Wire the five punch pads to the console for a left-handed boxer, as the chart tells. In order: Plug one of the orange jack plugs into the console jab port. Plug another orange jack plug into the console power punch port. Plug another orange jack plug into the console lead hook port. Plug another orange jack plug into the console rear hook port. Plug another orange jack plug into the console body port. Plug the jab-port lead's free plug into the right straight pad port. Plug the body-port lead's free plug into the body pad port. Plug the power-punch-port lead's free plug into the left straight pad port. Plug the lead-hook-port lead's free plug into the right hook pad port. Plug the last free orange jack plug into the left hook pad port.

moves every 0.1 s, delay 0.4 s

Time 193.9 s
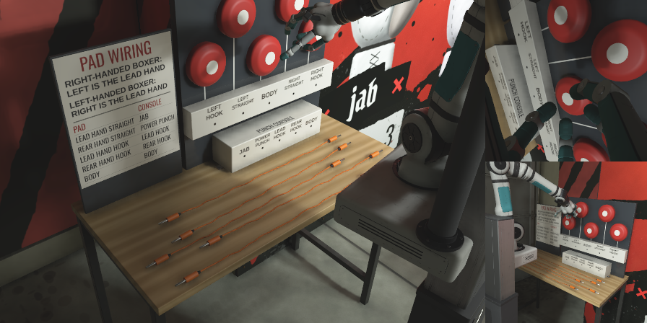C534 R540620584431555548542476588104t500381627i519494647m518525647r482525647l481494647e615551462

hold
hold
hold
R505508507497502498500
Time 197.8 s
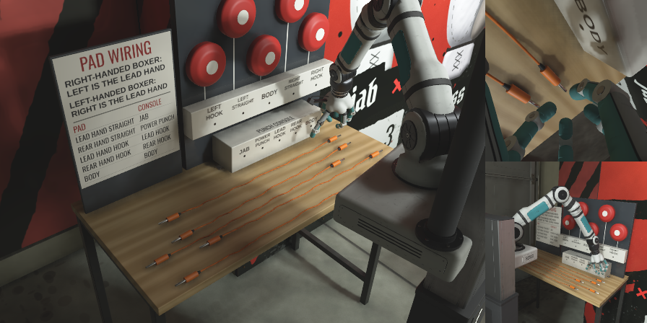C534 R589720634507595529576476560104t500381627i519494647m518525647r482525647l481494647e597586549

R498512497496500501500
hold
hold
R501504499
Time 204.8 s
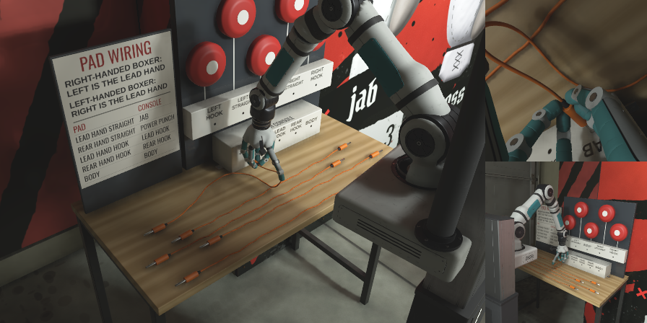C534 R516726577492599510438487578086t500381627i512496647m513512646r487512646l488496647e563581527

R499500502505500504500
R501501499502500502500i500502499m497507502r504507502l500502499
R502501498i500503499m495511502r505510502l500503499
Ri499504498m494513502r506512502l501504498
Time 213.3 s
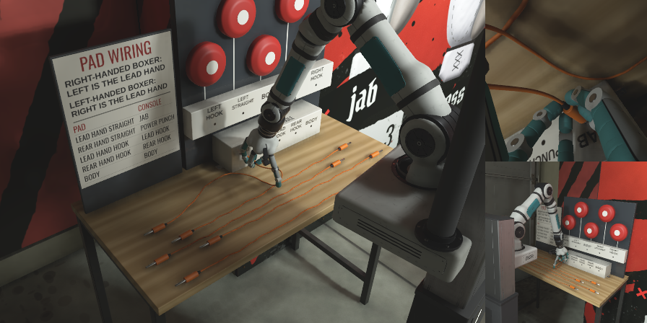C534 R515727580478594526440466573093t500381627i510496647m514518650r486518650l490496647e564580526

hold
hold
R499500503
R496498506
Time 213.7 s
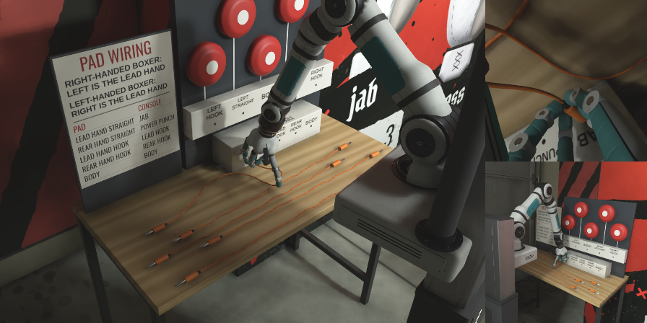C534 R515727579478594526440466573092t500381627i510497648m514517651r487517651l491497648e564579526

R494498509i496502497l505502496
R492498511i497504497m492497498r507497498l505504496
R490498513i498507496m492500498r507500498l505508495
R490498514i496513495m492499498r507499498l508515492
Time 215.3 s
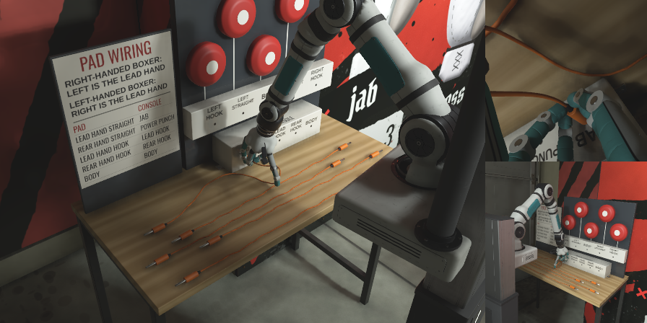C534 R514727581479594526440466573091t500381627i511501647m515516652r488515651l492502645e563580527

Ri506492501r496506500l494493501
Ri506495500m503507499r496507499l494493500
Ri504498500l493496500
Ri502499500m502504499r497505499l494498501
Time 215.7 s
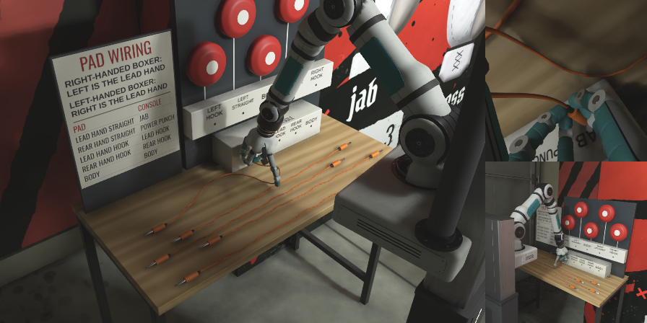C534 R514727581478594526440466573097t500381627i516499647m517520652r485519651l489500645e563580527

Rm501502498r499503498l496499502
Ri500499500l498499501
Rm499500498r500500498
Ri500499500m498499497r500499498l500499500
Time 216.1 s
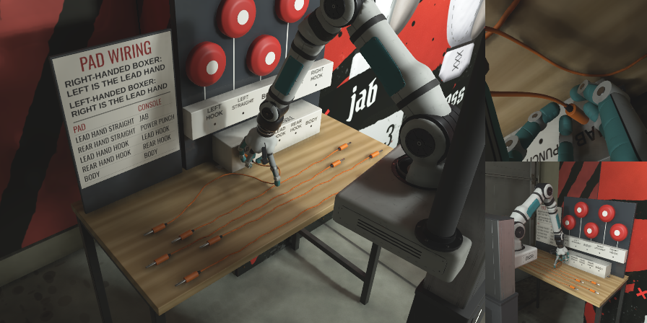C534 R514727581478594526440466573105t500381627i520495647m519525651r482524650l483495645e563580527

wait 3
R504489497
R510479496500502500500
R526479503499510501500
R542485512498519502500
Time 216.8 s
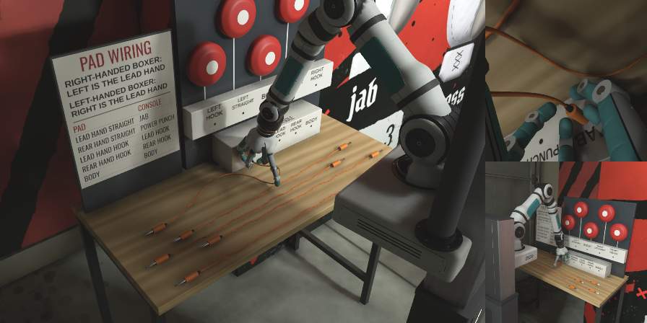C534 R514727581479594526440466573104t500381627i519494647m518525647r482524647l481494646e563580527

R551490518497524503500
R555494522497527503500
R556496524497528502500
R556497524497528502500
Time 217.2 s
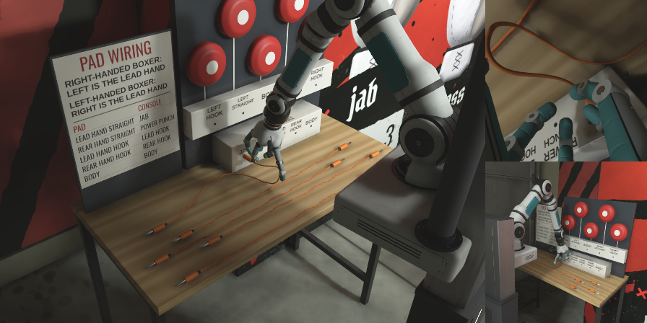C534 R524719582481594528452466581104t500381627i519494647m518525647r482524647l481494646e571573524

R555498526498529503500
R554500528499529503500
R554501529500528503500
R553501529500528503500
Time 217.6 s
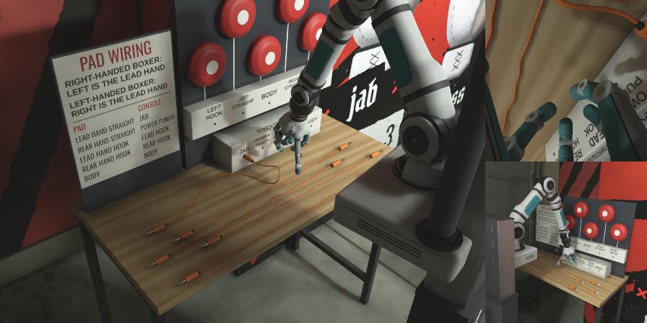C534 R548718593489595529491470595104t500381627i519494647m518525647r482524647l481494646e581571528

R553502529500528503500
R551503530501527503500
R548503528501526503500
R543503525501523502500
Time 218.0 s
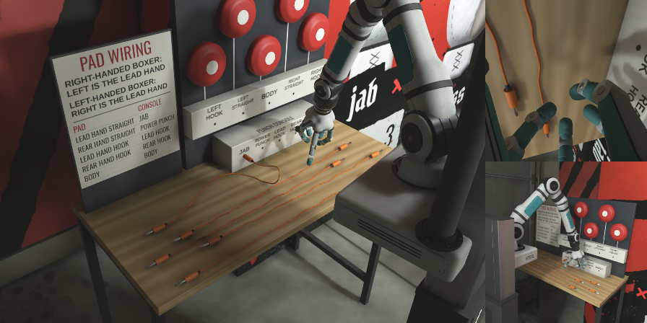C534 R572718605497595531534472590104t500381627i519494647m518525647r482524647l481494646e591572535

R532502519501518501500
R521501513501512501500
R510500506
hold
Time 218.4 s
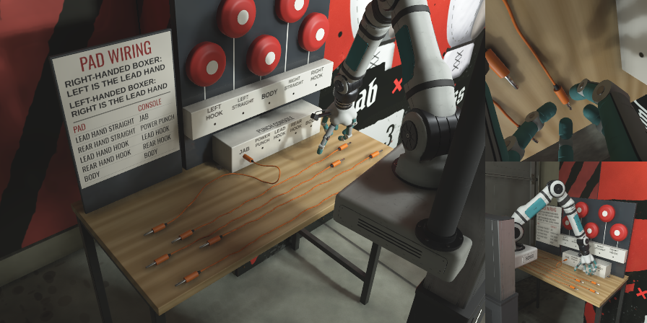C534 R593720618504595531567474570104t500381627i519494647m518525647r482524647l481494646e599577541

R500498499500500500500
hold
hold
hold
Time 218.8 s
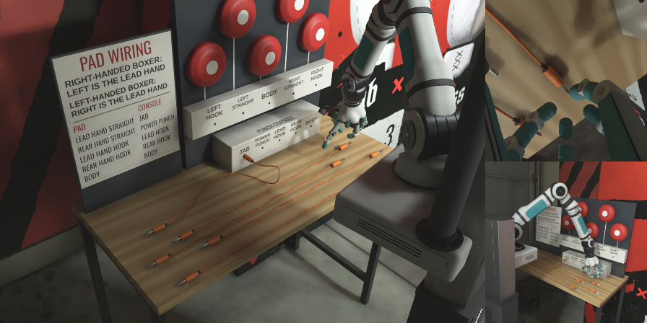C534 R599721622507595531574474562104t500381627i519494647m518525647r482524647l481494646e602578543

hold
hold
R499499498
hold
R500499499
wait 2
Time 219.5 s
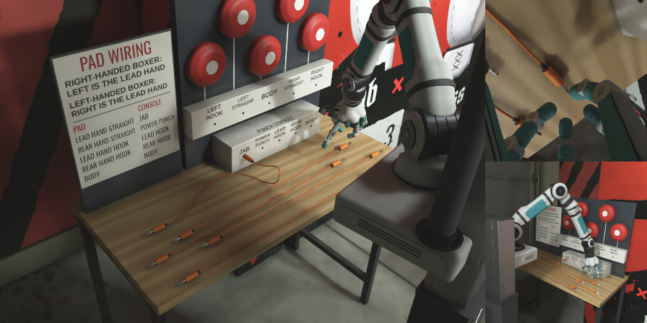C534 R598721621507595531574475562104t500381627i519494647m518525647r482524647l481494646e602578543

R496506496495500500500
R491514493488500501500
R486523491482500503500
R484527490480500504500
R489525493486500503500
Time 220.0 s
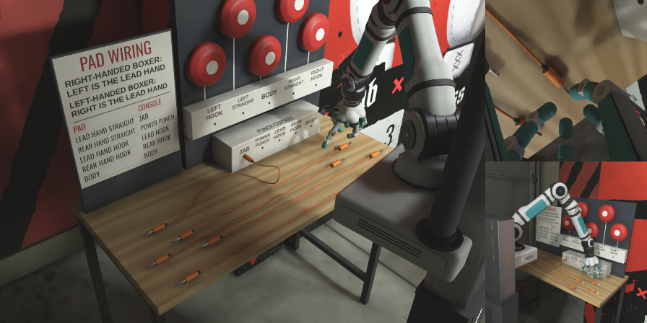C534 R598721621507595530574475562104t500381627i519494647m518525647r482524647l481494646e601579544

R496520496
R500511498499500501500
hold
hold
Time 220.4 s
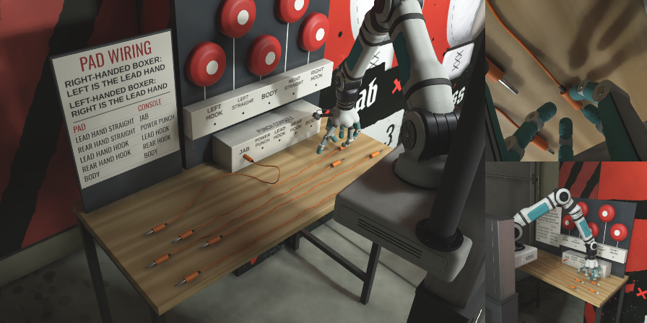C534 R592732617503600505575494566104t500381627i519494647m518525647r482524647l481494646e599590552

hold
Ri493502500m496494501r505494501l507502500
hold
Ri493502500m496494501r505494501l507502500
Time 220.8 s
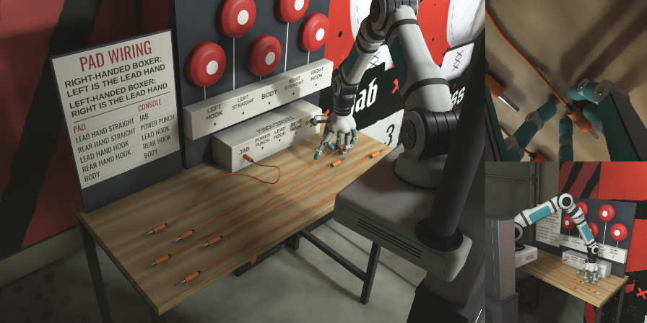C534 R592736616502600502575497566104t500381627i519494647m518525647r482524647l481494646e599593554

Rm495493499r505494499
Rm494492498r507491497
Rm493492497r508491496
Rm491493497r510491495
Rm487494495r512493494
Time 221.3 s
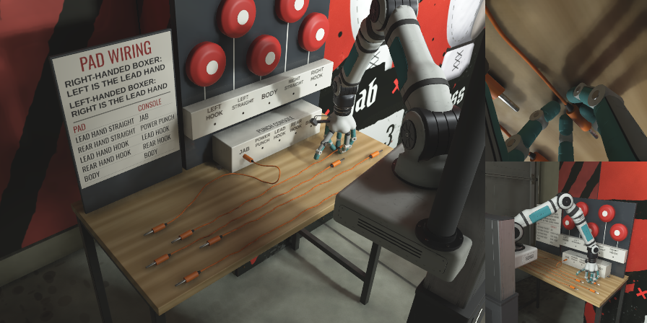C534 R592736617502600502575497566096t500381627i513496647m515520648r485519648l487496647e599592553

Rm485496494r514497494
Ri499501499m484498493r515500494
hold
hold
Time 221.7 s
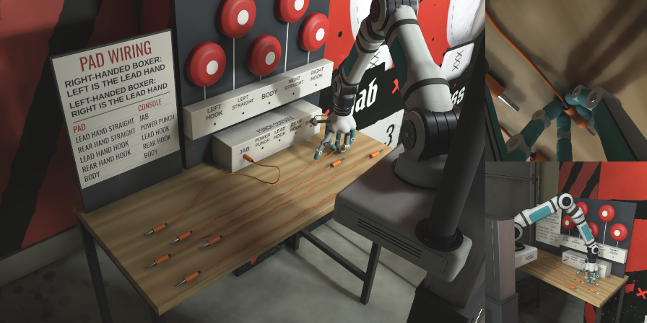C534 R592736617502600502575497566087t500381627i512496647m514513647r487512647l488496647e599592554

hold
hold
R500498499
R500496499
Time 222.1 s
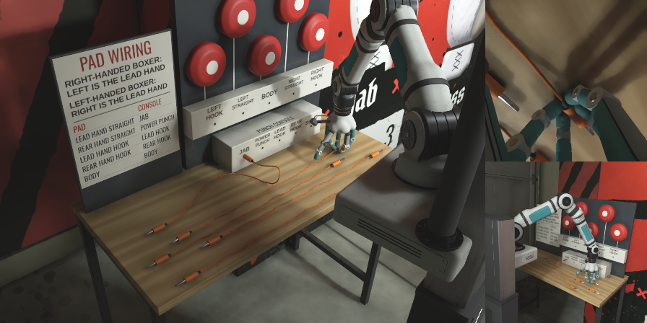C534 R592736616502600502575497566087t500381627i511496647m513512646r487512646l488496647e599592554

R500490498
R500484498
R500479499
R499478499
R500485499
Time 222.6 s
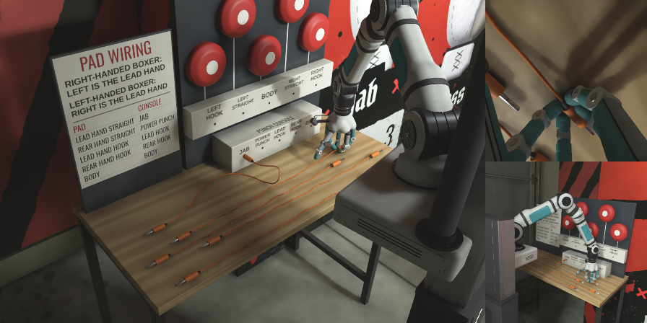C534 R592734616502600502575497566087t500381627i511496646m513513646r487512646l488496647e599591553

hold
hold
R500499499
R499499498500499500500
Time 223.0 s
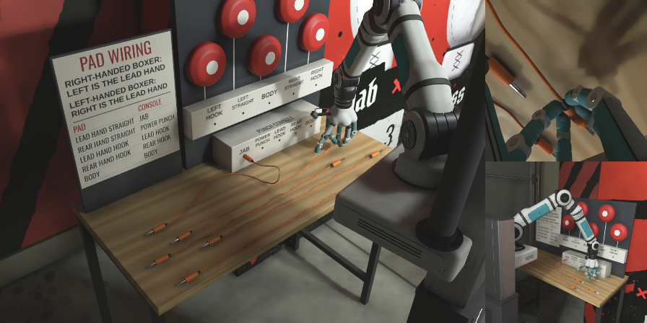C534 R591726616502600503575496566087t500381627i511496646m513513646r487512646l488496647e599586549

R494497494502495499500
R488496490504489499500
R480493485506482499500
R475492481508477499500
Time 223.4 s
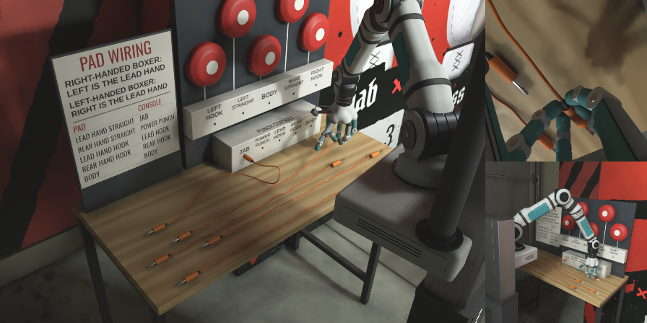C534 R591727616502600502575497566087t500381627i511496646m513513646r487512646l488496647e599586549

R471492478509473499500
R469493477509471499500
R468493476508471499500
R468494476507471499500
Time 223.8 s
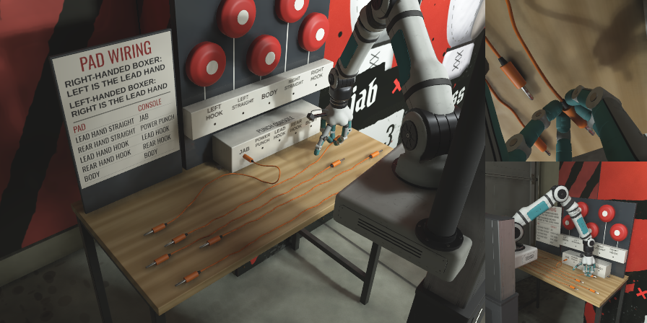C534 R582724609502599514551487585087t500381627i511496646m513513646r487512646l488496647e595580544

R468495476506471498500
R467497476505471498500
R466499475504470498500
R465501475503470498500
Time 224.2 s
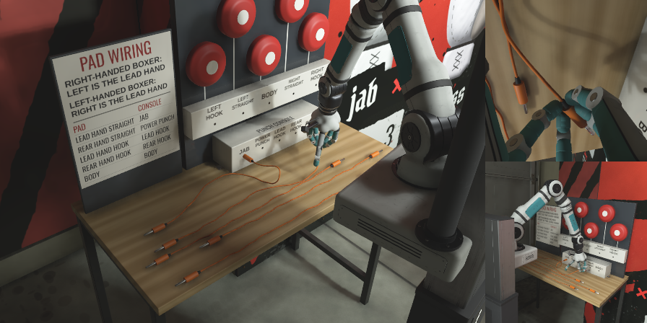C534 R569722601496597524515477596087t500381627i511496646m513513646r487512646l488496647e589574536

R464503475500471497500
R463505478497473495500
R462506486492478493500
R465506495488485491500
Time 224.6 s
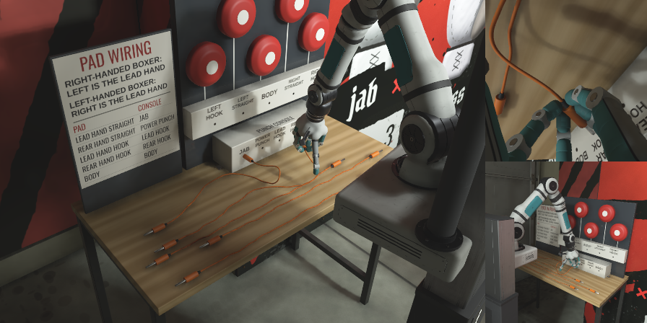C534 R554721590488596527470471591087t500381627i511496646m513513646r487512646l488496647e583572530

R473505500488491492500
R483504501490495494500
R492501501
hold
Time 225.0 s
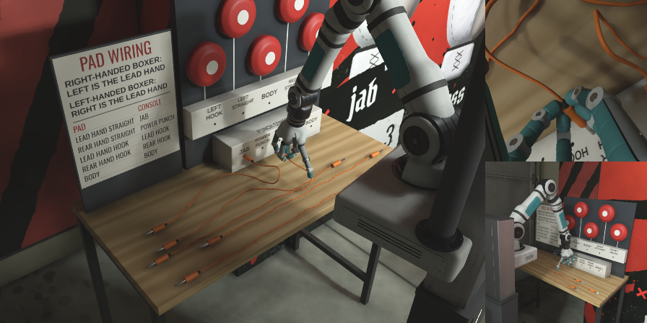C534 R536725583493599510438488578087t500381627i511496646m513513646r487512646l488496647e574576531

hold
R502499500500500500500
hold
hold
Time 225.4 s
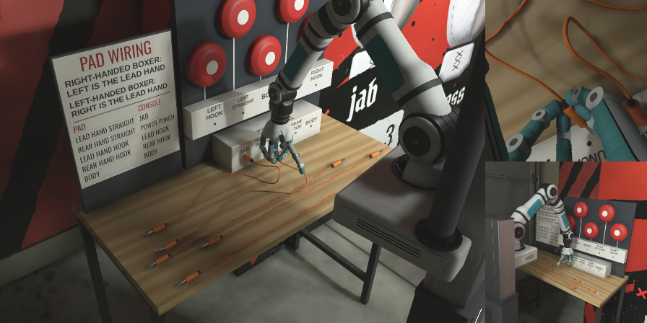C534 R533725584497600503435495576087t500381627i511496646m513513646r487512646l488496647e570580533

R503500503500501500500
R505500508
R503499511500501501500
R501499510500501501500
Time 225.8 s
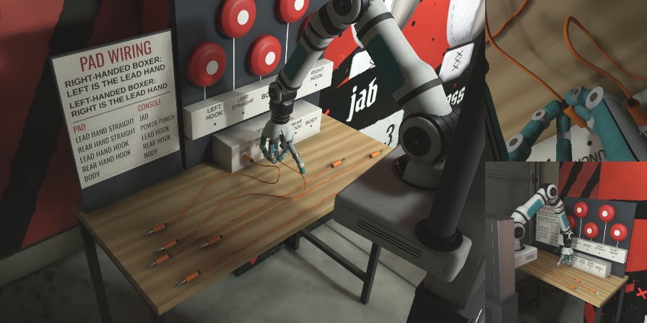C534 R533725584497600503435496576087t500381627i511496646m513513646r487512646l488496647e570580533

R499499508500501500500
R497499506501501500500
R497500504505500503500
R498501503509500507500
